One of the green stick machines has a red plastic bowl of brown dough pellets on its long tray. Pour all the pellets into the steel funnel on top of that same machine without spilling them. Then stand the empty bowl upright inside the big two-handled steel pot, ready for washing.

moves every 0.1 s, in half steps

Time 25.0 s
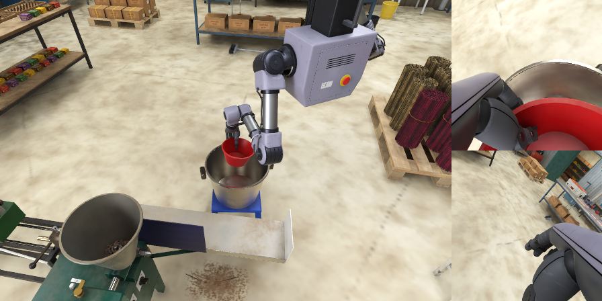C543 R626639625500600500462500593096t515488623i526605624m505606625r484606622l460602603e691648594 L510748519506590457497457410000t515463624i521451625m505450625r489456620l472452609e540692446

hold
hold
hold
hold
hold
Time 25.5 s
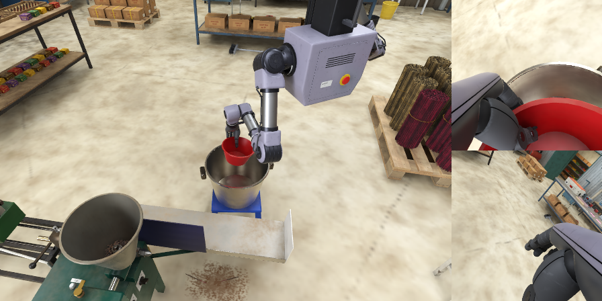C543 R627640625500600500463500593096t515488623i526605624m505606625r484606622l460602603e692648595 L510748520506590456497457410000t515463624i521451625m505450625r489456620l472452609e540692447

hold
hold
L498522496502500495500
L497550495505500488500
L495576491509500486500
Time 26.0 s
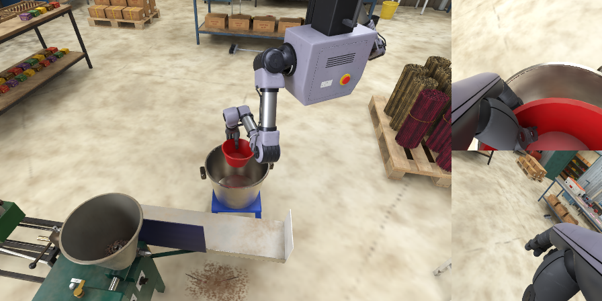C543 R627639626500600500463500593096t515488623i526605624m505606625r484606622l460602603e692648595 L510753520509590458495458409000t515463624i521451625m505450625r489456620l472452609e537691446

L495590491509500486500
L499602494506500490500
L499606498503498494500
L500608500
L500610500502500499500
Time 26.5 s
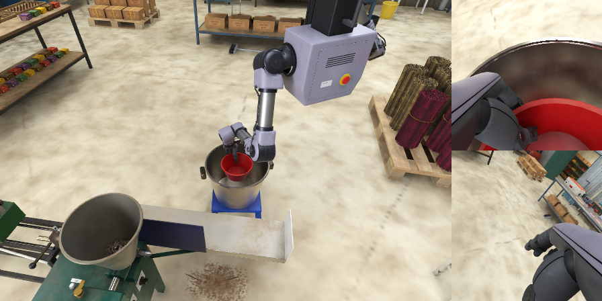C543 R627640625500600500463500593096t515488623i526605624m505606625r484606622l460602603e692648595 L510780519517591462492463408000t515463624i521451625m505450625r489456620l472452609e534694451

L502606499
L500608500
L500600500
L500592500
L500580500
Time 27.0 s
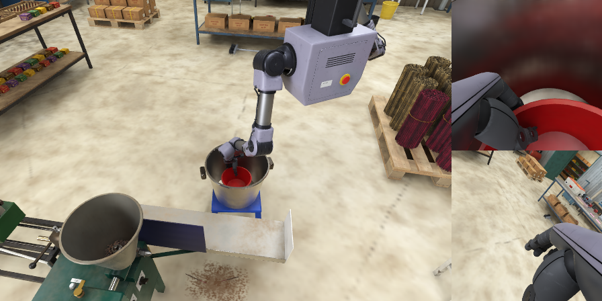C543 R627640625500600500463500593096t515488623i526605624m505606625r484606622l460602603e692648595 L510808519518591463492463407000t515463624i521451625m505450625r489456620l472452609e534700468

L500568500
L500554500
L500540500
L500526500
L500518500
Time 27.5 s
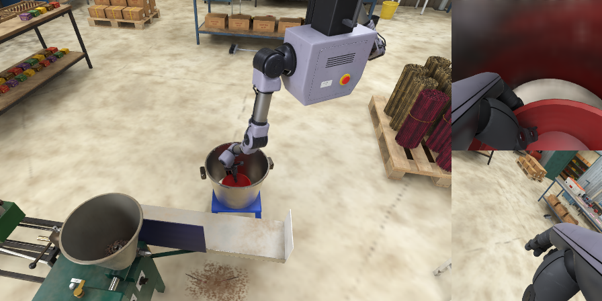C543 R627640625500600500463500593096t515488623i526605624m505606625r484606622l460602603e692648595 L510821519517591463492464407000t515463624i521451625m505450625r489456620l472452609e530703481

hold
Lt504474489
hold
hold
hold
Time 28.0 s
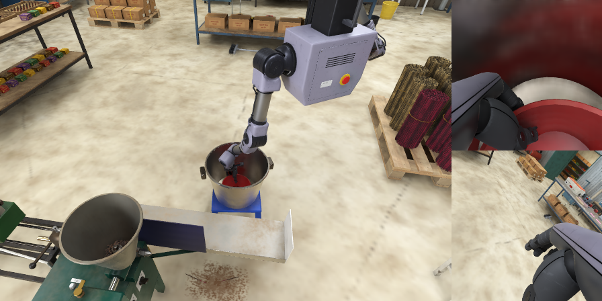C543 R627640625500600500463500593096t515488623i526605624m505606625r484606622l460602603e692648595 L510822518517591463492464407000t515463624i521451625m505450625r489456619l472452609e530703483

L500504500
L500510500
L498512501
L498512501
L500510500
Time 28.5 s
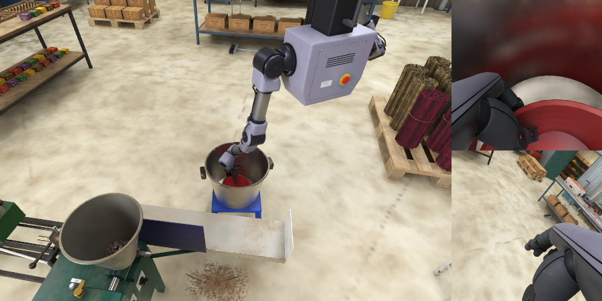C543 R627640626500600500463500593096t515488623i526605624m505606625r484606622l460602603e692648595 L510824519517591463492464407000t515463624i521451625m505450625r489456619l472452609e528703486

L500510500
L500512500
L498512501
L498512501
L500512500
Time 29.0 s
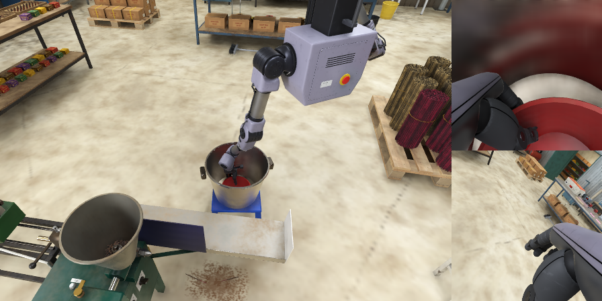C543 R627640626500600500463500593096t515488623i526605624m505606625r484606622l460602603e692648595 L510828519517591463492464407000t515463624i521451625m505451625r490456619l472452609e526703493

L501498497t503473488m500503498
L502494490
hold
hold
hold
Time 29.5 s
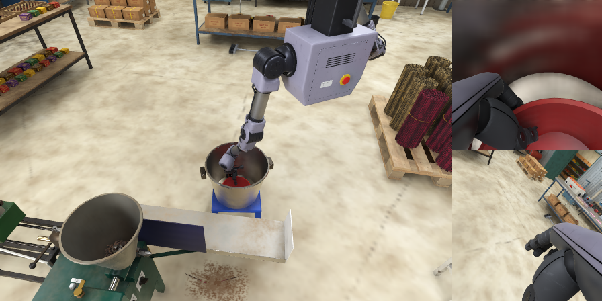C543 R627640625500600500463500593096t515488623i526605624m505606625r484606622l460602603e692648595 L510827518517591463492463407000t515463624i521451625m505450624r489456619l472452609e526703491

hold
Lt502485495i499512495m500502499r500502499
Lt500499500i500501500m500501500r500501500
Lt500501500i500499500m500499500r500499500l500499500
Li500499500
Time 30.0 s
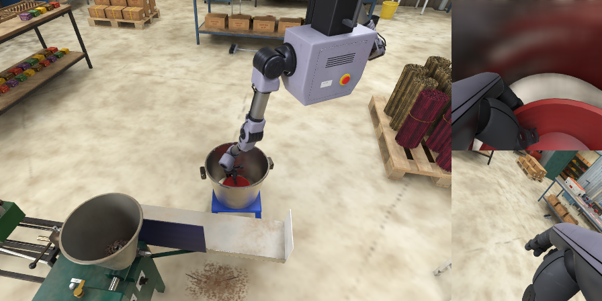C543 R627640625500600500463500593096t515488623i526605624m505606625r484606622l460602603e692648595 L510827519517591463492463407000t515465625i521450625m505450625r489456620l472452609e526703491

Lt500500499i500498500m500498500r500498500l500498500
Li500495501m500498500r500498500
Lt500502499i501493500m500495500r500495500l499496500
Lt500506499i501489498m500490500r499490501l498490500
Lt500510500i501487498m500488501r499485502l496481501
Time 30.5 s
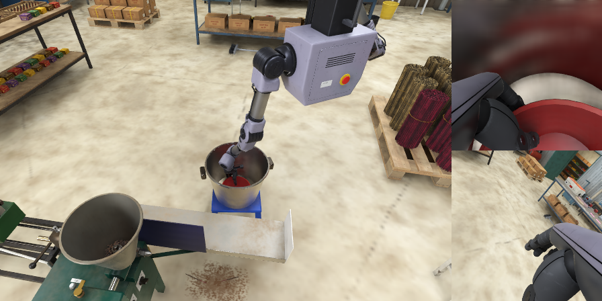C543 R627640625500600500463500593096t515488623i526605624m505606625r484606622l460602603e692648595 L510827518517591463492463407006t515467624i521448626m505446624r489452619l471448609e526703491

Li501486501m500489501r499483502l497486500
Lt500503501i501491502
Lt500499501l500498499
L501494502t500499500i500498500m500498500r500496500l499497500
L500480504t500504500i500495500m500495500r499494500l499494500
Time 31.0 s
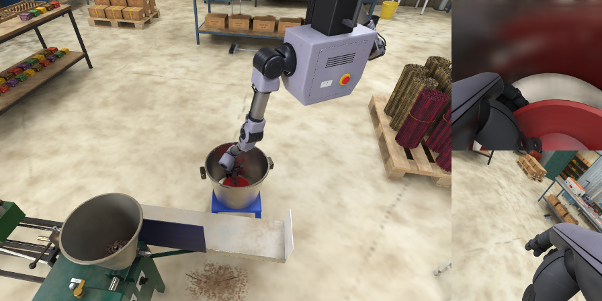C543 R627640625500600500463500593096t515488623i526605624m505606625r484606622l460602603e692648595 L510827519517591463492463407027t515475625i522433626m505433626r487433622l468432609e527703490

L501466506t500506500i501493500m500493500r499493500l499493500
L501454506
L502444508
L500432509
L499422507
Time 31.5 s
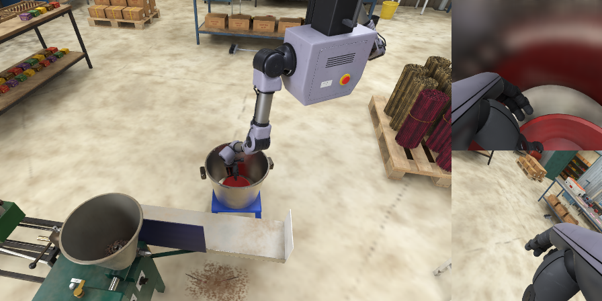C543 R627640625500600500463500593096t515488623i526605624m505606625r484606622l460602603e692648595 L510815521517591463492463407040t515480625i523426625m505426626r487426622l466425609e533702474

L500416504
L500408504
L501402502
L499398498
L498398496
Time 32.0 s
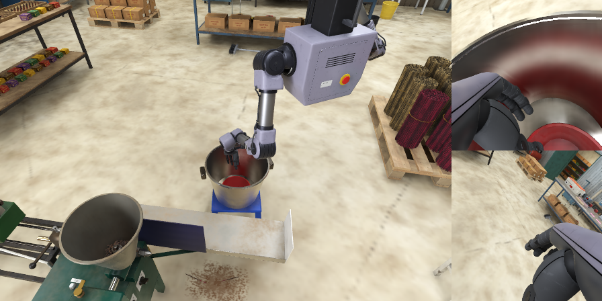C543 R627640626500600500463500593096t515488623i526605624m505606625r484606622l460602603e692648595 L510791522516591463492464407040t515481625i523425625m505426626r487426622l466425609e536697457

L499400498
L499408498
L499418498
L499432498
L499446498
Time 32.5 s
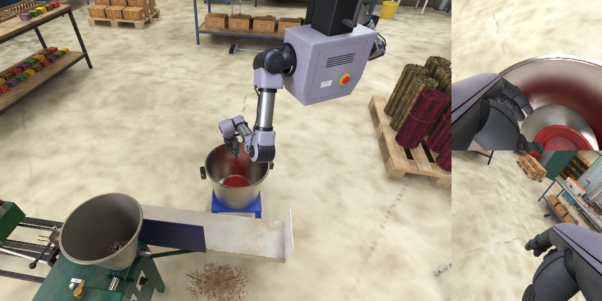C543 R627640625500600500463500593096t515488623i526605624m505606625r484606622l460602603e692648595 L510767521516591463492464407040t515481625i523425625m505426626r487426622l466425609e533692447

L502462499
L502476499
L500488500
hold
hold
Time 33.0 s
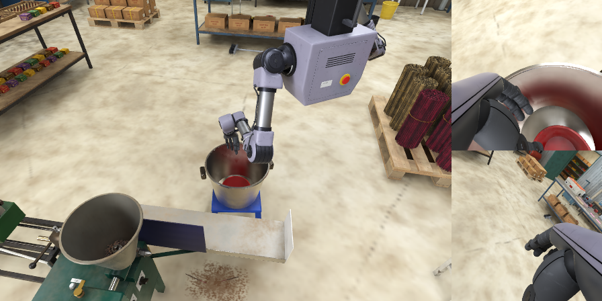C543 R627640625500600500463500593096t515488623i526605624m505606625r484606622l460602603e692648595 L510759521517591463492463407040t515481625i523425625m505426626r487426622l466425609e531690445

hold
hold
hold
hold
hold
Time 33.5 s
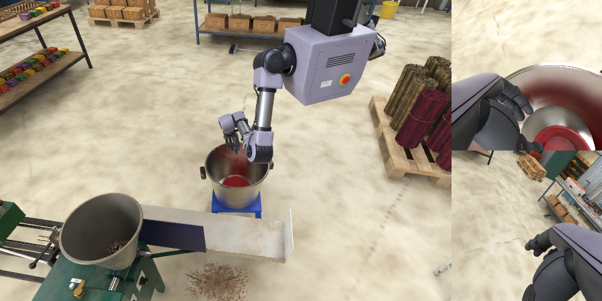C543 R627640625500600500463500593096t515488623i526605624m505606625r484606622l460602603e692648595 L510759521517591463492463407040t515481625i523425625m505426626r487426622l466425609e531690445

hold
hold
hold
hold
hold
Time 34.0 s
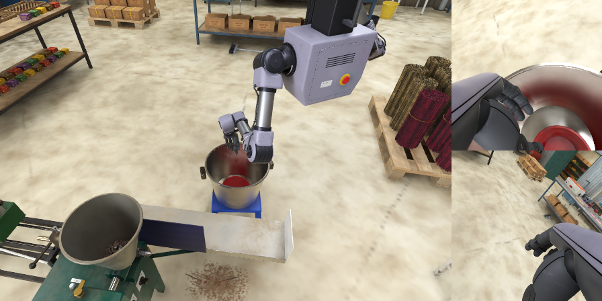C543 R627640625500600500463500593096t515488623i526605624m505606625r484606622l460602603e692648595 L510759521517591463492463407040t515481625i523425625m505426626r487426622l466425609e531690445

done
